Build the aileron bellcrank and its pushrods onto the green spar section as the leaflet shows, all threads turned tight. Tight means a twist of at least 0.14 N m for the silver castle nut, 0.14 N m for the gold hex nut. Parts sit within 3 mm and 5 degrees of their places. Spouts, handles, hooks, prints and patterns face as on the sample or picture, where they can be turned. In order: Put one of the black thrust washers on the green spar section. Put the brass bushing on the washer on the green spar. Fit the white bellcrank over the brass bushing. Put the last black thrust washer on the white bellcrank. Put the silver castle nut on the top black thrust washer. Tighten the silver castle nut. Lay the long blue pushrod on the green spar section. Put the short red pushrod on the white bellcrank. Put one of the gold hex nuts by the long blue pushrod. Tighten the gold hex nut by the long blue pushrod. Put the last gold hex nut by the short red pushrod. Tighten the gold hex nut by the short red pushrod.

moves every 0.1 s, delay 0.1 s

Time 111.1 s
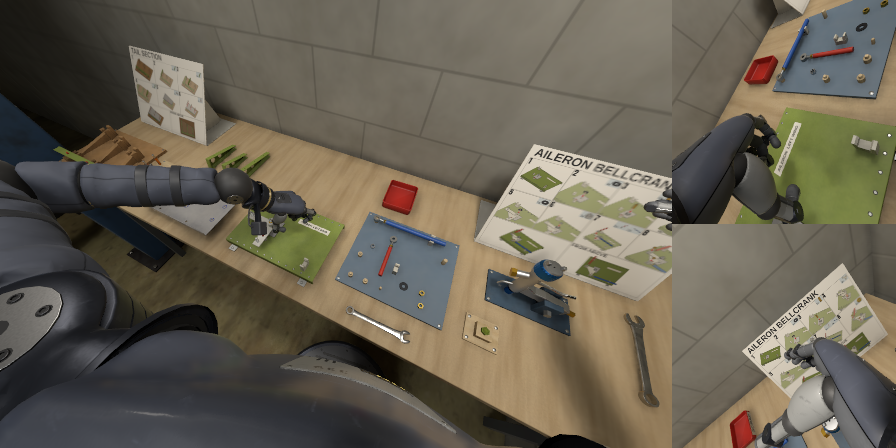C556 R622563304450543575587529540096t515488623i521606624m504606625r487607622l472604602e624590197 L476633336495600502411496455029t516485608i516425608m506456574r490460566l479460559e385559306 E517556

L549503477499497498500t500497499i500503500
L548504477t500499500i500501500
L548505477500498499500t500497499i500503499m500500499r500500499e542520529
L548506477500497499500t500498500i500501500m500500501r499500500
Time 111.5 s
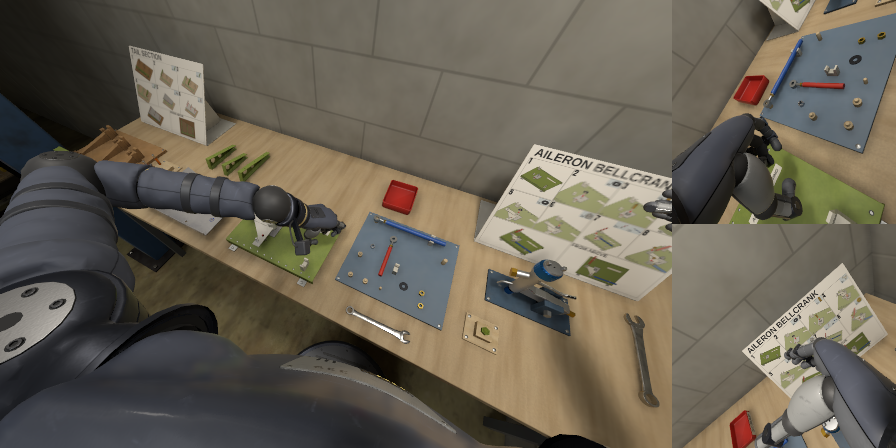C556 R622563304450543575587529540096t515488623i521606624m504606625r487607622l472604602e624590197 L497634326497600501412497453023t516480607i517428608m506456574r490460566l479460559e401568319 E517556

L548506477500497499500t500499499i501503499m500500499r500500499
L548507478500497499500t500494498i501507498m500500497r500500497l500500498
L548508478500497499500t500499500i500499500m501500500r500500501l500501501
L548509477500498499500m500500501r500500501e555523508
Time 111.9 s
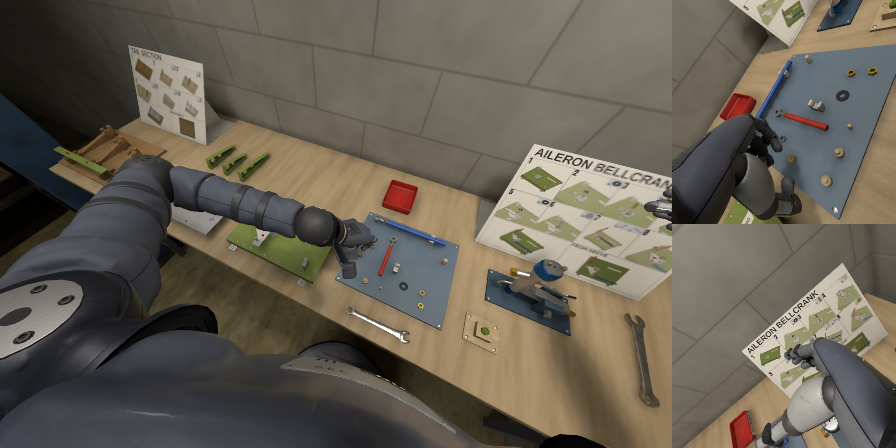C556 R622563304450543575587529540096t515488623i521606624m504606625r487607622l472604602e624590197 L518637317498600500414498449016t516476605i518433606m506456572r490460564l479460558e424579326 E517556

L547509477500498499500e555520504
L544510478500498499500e551520499
L541509480500498499500e546519495
L533507484500498499500e537514494
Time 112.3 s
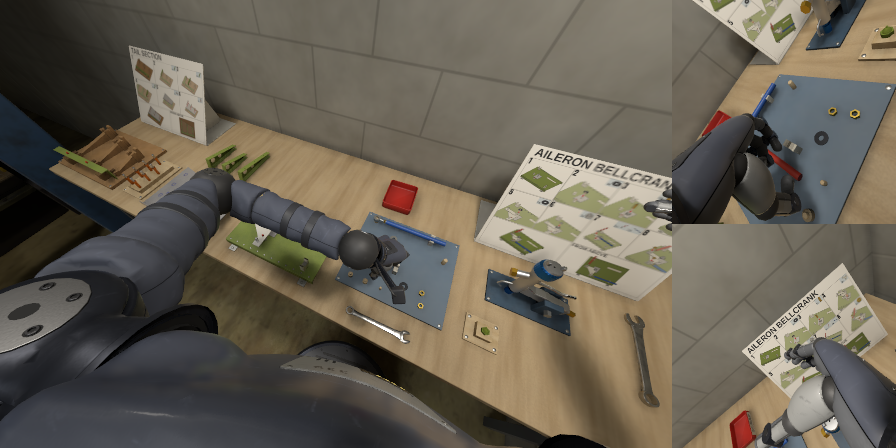C556 R622563304450543575587529540096t515488623i521606624m504606625r487607622l472604602e624590197 L538641307499600500416499446020t516477606i517428607m506456574r490460566l479461560e446587326 E517556

L522505489e525508495
L512504494500499499500
hold
hold
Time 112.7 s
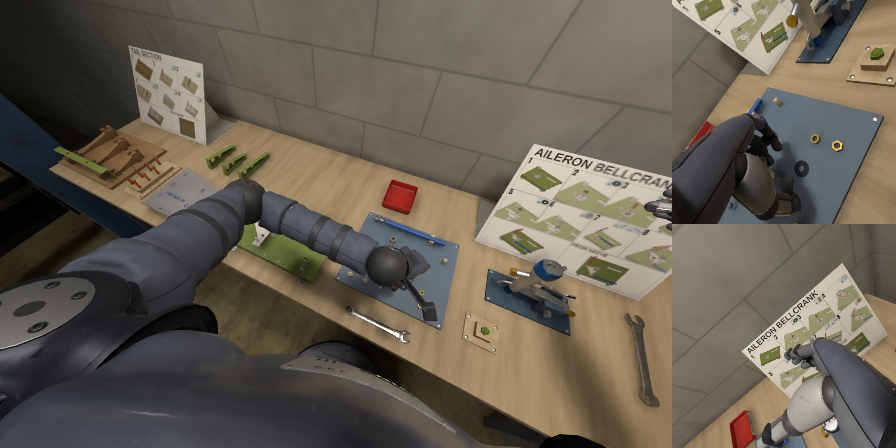C556 R622563304450543575587529540096t515488623i521606624m504606625r487607622l472604602e624590197 L547643303500600500417500444020t516477606i517428607m506456574r490460566l479461560e453590325 E517556

hold
hold
L500505500
L500510500
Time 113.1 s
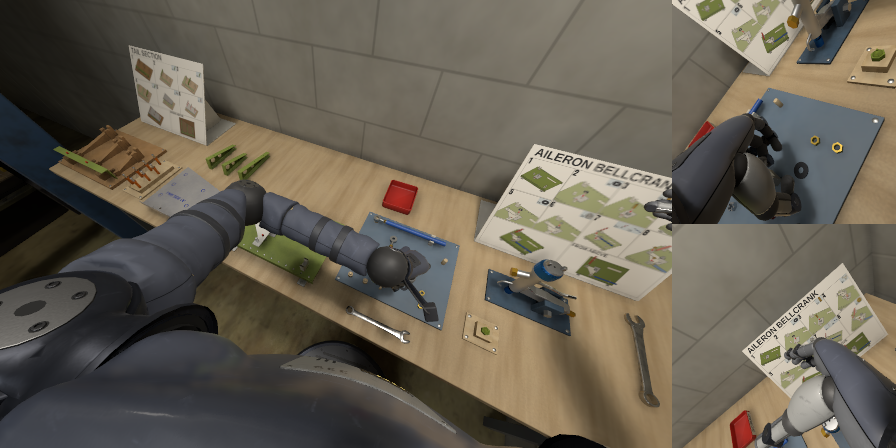C556 R622563304450543575587529540096t515488623i521606624m504606625r487607622l472604602e624590197 L547643303500600500417500444020t516477606i517428607m506456574r490460566l479461560e453590325 E517556

L499514499
L499515500
L499514500
L499513500
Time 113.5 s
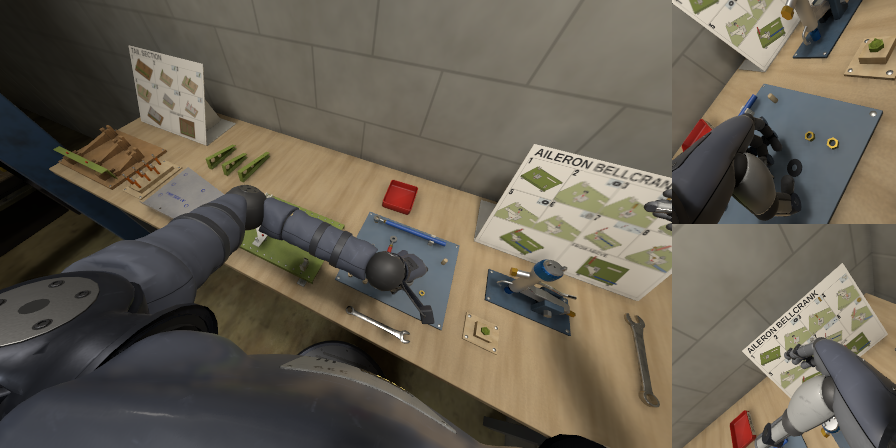C556 R622563304450543575587529540096t515488623i521606624m504606625r487607622l472604602e624590197 L547649303500600500417500444020t516477606i517428607m506456574r490460566l479461560e452593323 E517556

L500511500
L500509500
L500505500
hold
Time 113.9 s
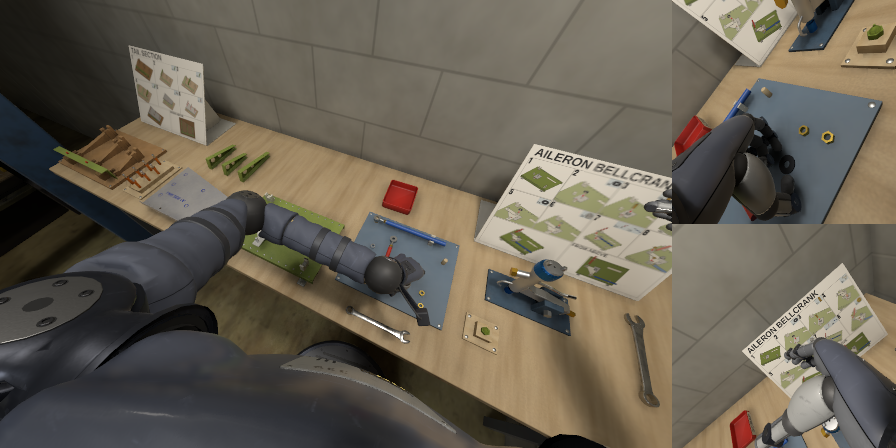C556 R622563304450543575587529540096t515488623i521606624m504606625r487607622l472604602e624590197 L547654303500600500417500444020t516477606i517428607m506456574r490460566l479461560e452595322 E517556

hold
Lt501496500i500504501
Lt501495500
Li501505500
Li501505500
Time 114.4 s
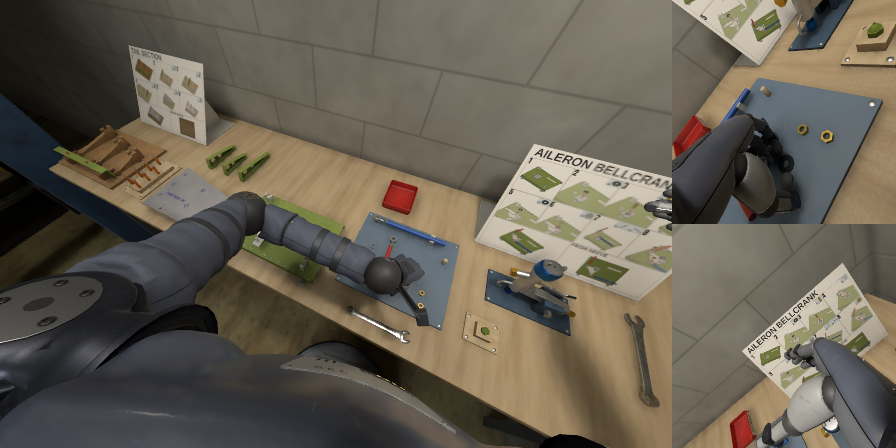C556 R622563304450543575587529540096t515488623i521606624m504606625r487607622l472604602e624590197 L547654303500600500417500444014t517473606i517432608m506456574r490460566l479461560e452595322 E517556

Li500505500
Lt500499500i500505500
Lt500498500i500505500
Lt500497500i500505500
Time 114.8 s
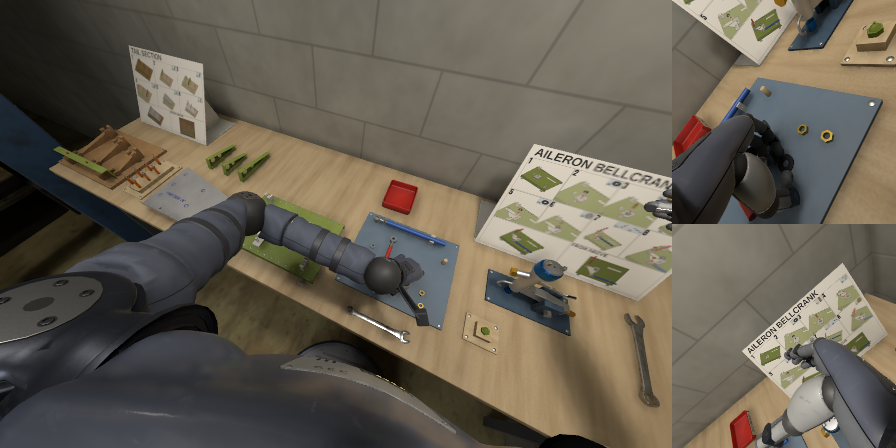C556 R622563304450543575587529540096t515488623i521606624m504606625r487607622l472604602e624590197 L547654303500600500417500444009t517472606i518437608m506456574r490460566l479461560e452595322 E517556

Lt500499500i500501500
Lt500498499i500502499m500500499r500500499l500499499
Lt501497498i501503498m500500497r500500497l501500497
Lt500497498i501504498
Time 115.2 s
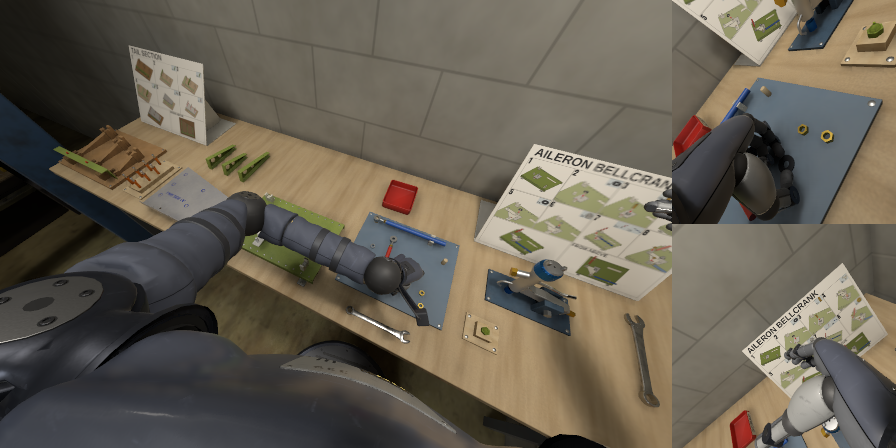C556 R622563304450543575587529540096t515488623i521606624m504606625r487607622l472604602e624590197 L547654303500600500417500444009t518471607i518437608m506456573r490460565l479461559e452595322 E517556

Lt500496498i501505498m500500497r500500497l501500497
Lm500500497r500500497l501500497
Lm500500497r500500497
L500499500m500500497r500500497l500500498
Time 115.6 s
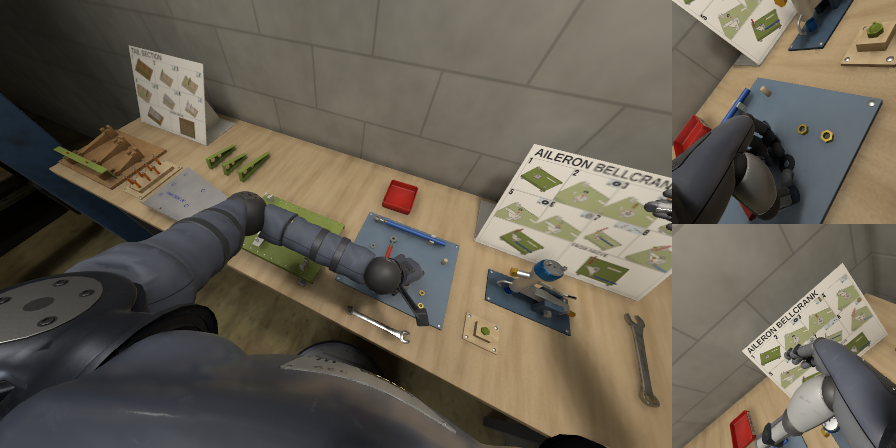C556 R622563304450543575587529540096t515488623i521606624m504606625r487607622l472604602e624590197 L547654303500600500417500444009t518471607i518437608m506456569r490460561l479461555e452595322 E517556

L499494501
L496487502500499500500m500500497r500499498l500499498e498491506
L490480505500497500500
L482476508500495500500
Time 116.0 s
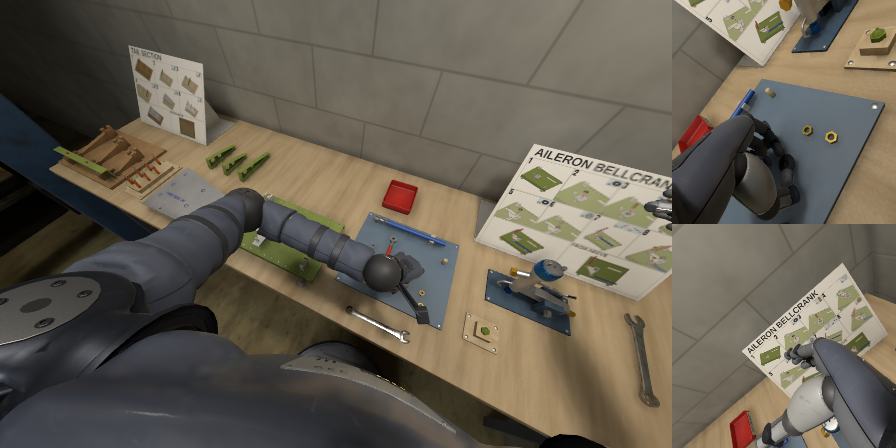C556 R622563304450543575587529540096t515488623i521606624m504606625r487607622l472604602e624590197 L545649304500600500418500442008t518470607i518437608m506456566r491460559l479460553e450592324 E517556

L471474513500493500500t499497498m500499499r499499499l500499499
L462474518500491500500
L456480521500491500500e457483504
L453487522500491500500r500498499e453483500
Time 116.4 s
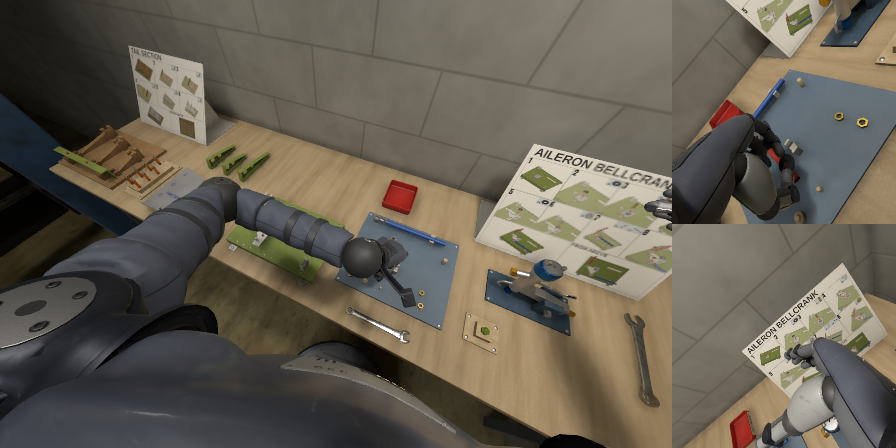C556 R622563304450543575587529540096t515488623i521606624m504606625r487607622l472604602e624590197 L530639311501600500426501433009t518470607i518437608m506455565r490459558l479459552e436587326 E517556

L451492523500490501500e451485495
L450495523500490501500e449485490
L451497523500490500500e449484486
L451497524500490500500e450482483
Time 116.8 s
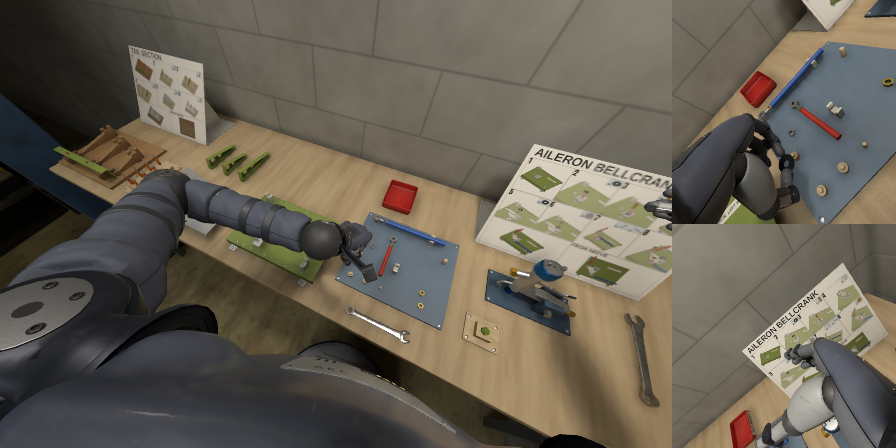C556 R622563304450543575587529540096t515488623i521606624m504606625r487607622l472604602e624590197 L508636321501600500437501423009t518470607i518437608m506455564r490457557l479459552e413580322 E517556

L450497524500491500500e452480479
L450496524500491501500
L451496523500490501500
L452496523500490500500
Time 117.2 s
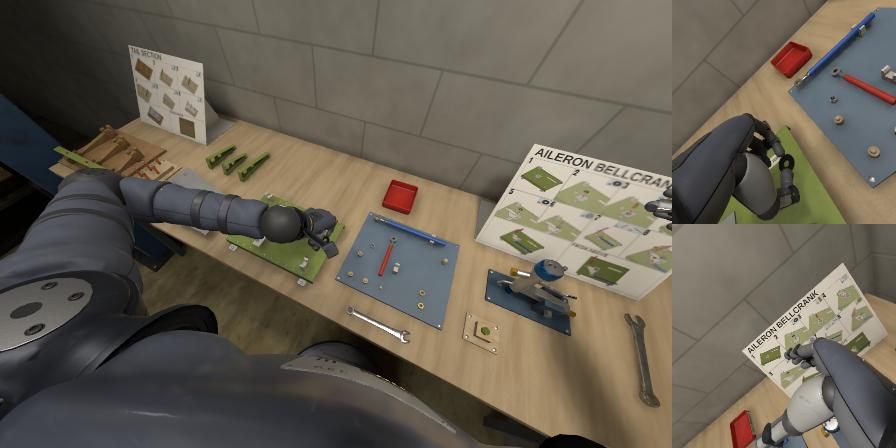C556 R622563304450543575587529540096t515488623i521606624m504606625r487607622l472604602e624590197 L487634331500600500448500414009t518470607i518437608m506455565r490457557l479459552e394571311 E517556

L454497521500491500500
L458498520500492500500
L463498518500493500500
L467498516500493500500
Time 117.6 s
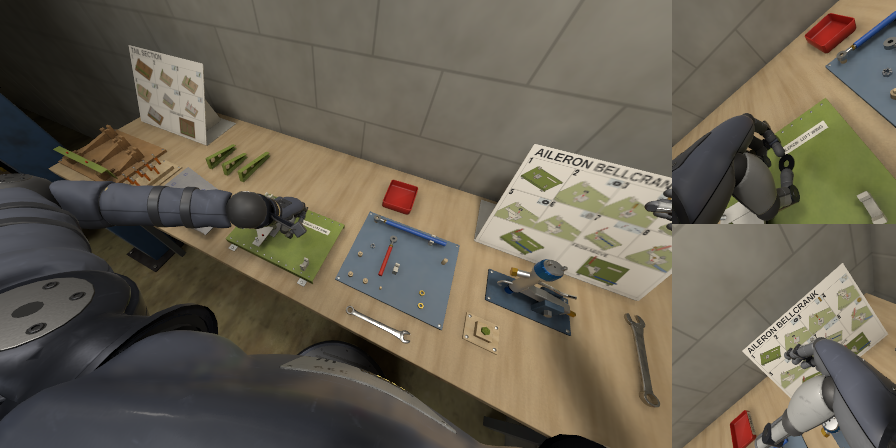C556 R622563304450543575587529540096t515488623i521606624m504606625r487607622l472604602e624590197 L469633340501600500459500409009t518470607i518437608m506455565r490457557l479459552e382564300 E517556

L468500515500493501500
L468502514500494501500
L470504514500495500500
L474506513500495500500
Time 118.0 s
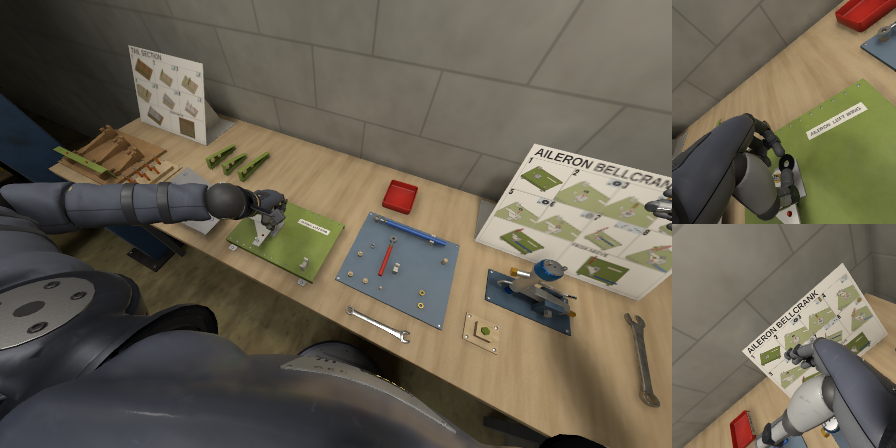C556 R622563304450543575587529540096t515488623i521606624m504606625r487607622l472604602e624590197 L455634346500600500468500405009t518470607i518437608m506455564r490457557l479459552e376559292 E517556

L482507509500496500500
L489507505500497500500
L495505502
hold
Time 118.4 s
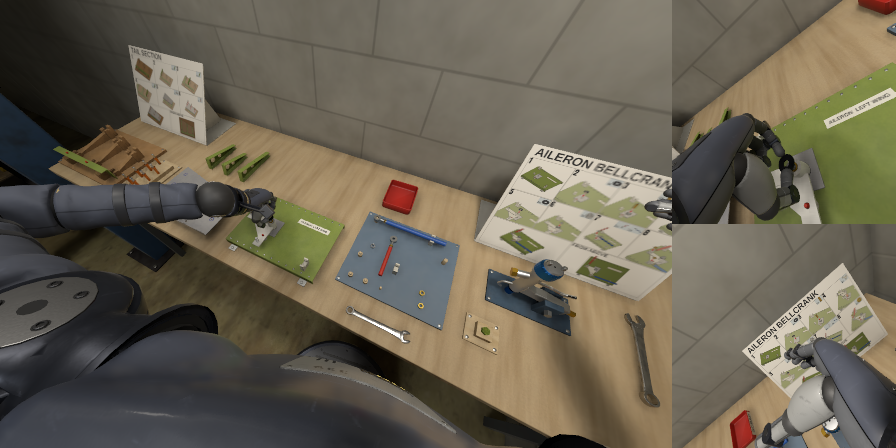C556 R622563304450543575587529540096t515488623i521606624m504606625r487607622l472604602e624590197 L449636349500600500472500404009t518470607i518437608m506455565r490457557l479459552e375558290 E517556

L500500500
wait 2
L500502500
L500504500
L500506500t498497499i501506497
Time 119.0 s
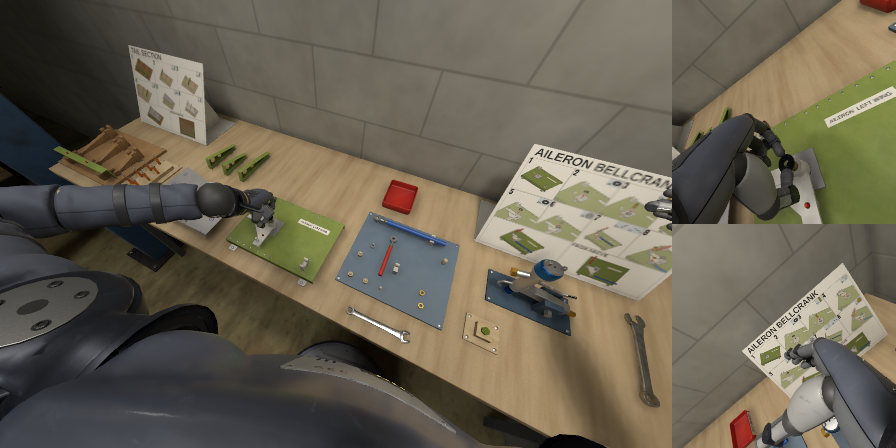C556 R622563304450543575587529540096t515488623i521606624m504606625r487607622l472604602e624590197 L449637349500600500472500404009t518470607i518437608m506455565r490457557l479459552e375559291 E517556

L500507500
L500508500
L500508500
hold
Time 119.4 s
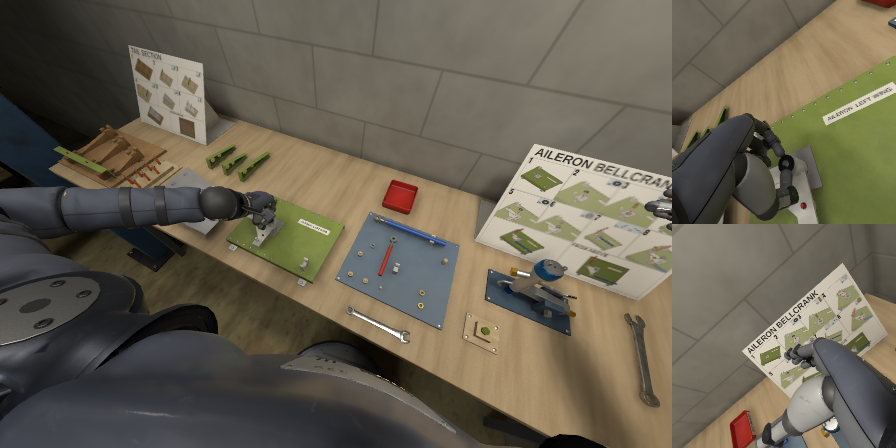C556 R622563304450543575587529540096t515488623i521606624m504606625r487607622l472604602e624590197 L449640349500600500472500404009t517471607i518437608m506455565r490457557l479459552e376560291 E517556

hold
hold
Lt500498499i501503499
Lt500501500i500501500
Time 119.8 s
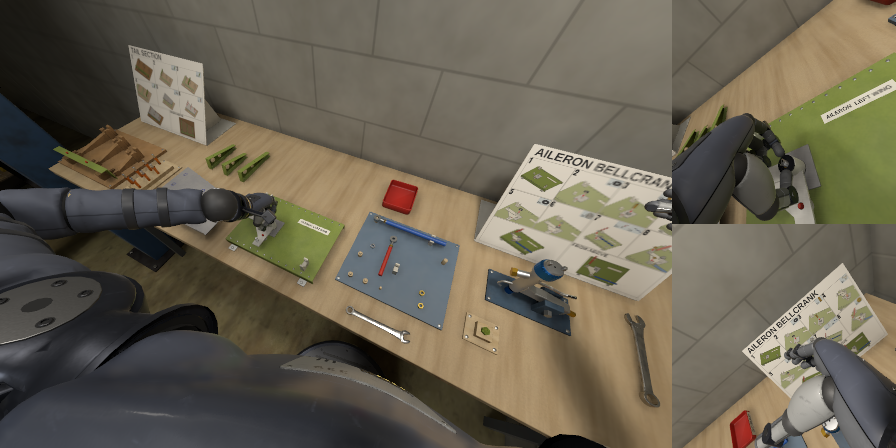C556 R622563304450543575587529540096t515488623i521606624m504606625r487607622l472604602e624590197 L449641349500600500472500404009t517471607i518437608m506455565r490457557l479459552e376560291 E517556

Lt500502500i500498500
Lt500503501i500497500
Lt500502500i500496500
Li499497500m500501504r500500502l500501503
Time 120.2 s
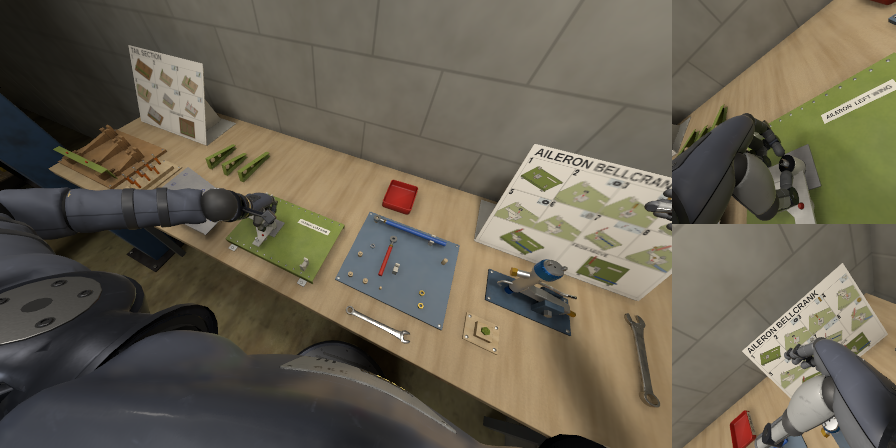C556 R622563304450543575587529540096t515488623i521606624m504606625r487607622l472604602e624590197 L449641349500600500472500404012t516473608i518435608m506455565r490457557l479459552e376560291 E517556

Lm500501507r500503504
Lt501500499m500501507r500503504
L502497499m500500505r500501503l501502503
L505493499m500500503r500500502
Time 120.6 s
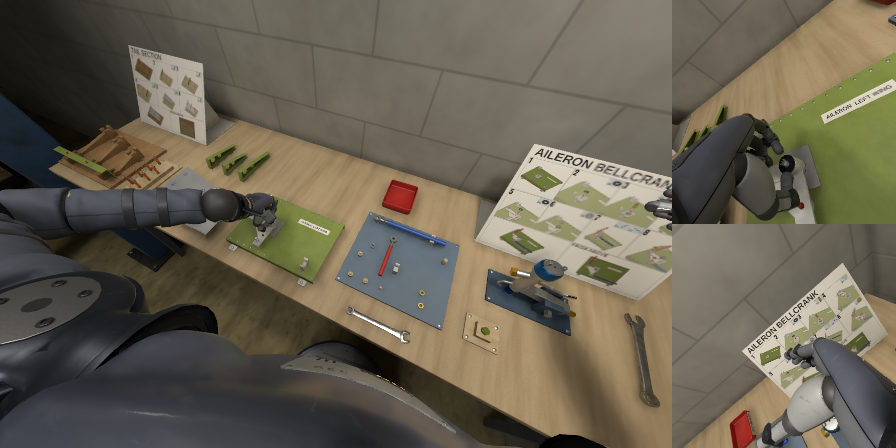C556 R622563304450543575587529540096t515488623i521606624m504606625r487607622l472604602e624590197 L449641349500600500472500404013t517473607i517433608m506457571r490460561l478460555e376560291 E517556

L512490498m500500502r500500502l501501503e503497507
L522491496r500500502
L531494494r500500502
L538497492500501500500r500500502l500499501
